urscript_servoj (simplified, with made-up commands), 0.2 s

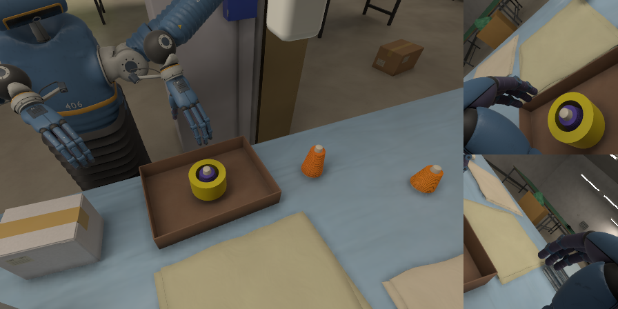R joints 113 31 -82 139 -128 80 -96, 507 80 271, 32 19 -93, 80 46 37, 116, tips 15 -27 139, 23 111 143, 6 111 142, -11 112 138. L joints 16 121 8 144 84 -65 82, 462 375 242, 0 0 -100, -94 -33 1, 116, tips 16 27 139, 24 -129 135, 5 -133 140, -12 -130 133. Torso joints 247. Camera 1065 318 733, -65 22 -73, 34 94 -2
right: servoj([1.9759, 0.5464, -1.4339, 2.4240, -2.2341, 1.3996, -1.6771])
right: rq_move(0)
right: set_thumb([0.015, -0.027, 0.139])
right: set_index([0.023, 0.111, 0.143])
right: set_middle([0.006, 0.111, 0.142])
right: set_ring([-0.011, 0.112, 0.138])
left: servoj([0.2849, 2.1161, 0.1313, 2.5167, 1.4631, -1.1362, 1.4398])
left: rq_move(0)
left: set_thumb([0.016, 0.027, 0.139])
left: set_index([0.024, -0.129, 0.135])
left: set_middle([0.005, -0.133, 0.140])
left: set_ring([-0.012, -0.130, 0.133])
set_torso([0.247])

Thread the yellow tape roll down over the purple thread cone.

halt
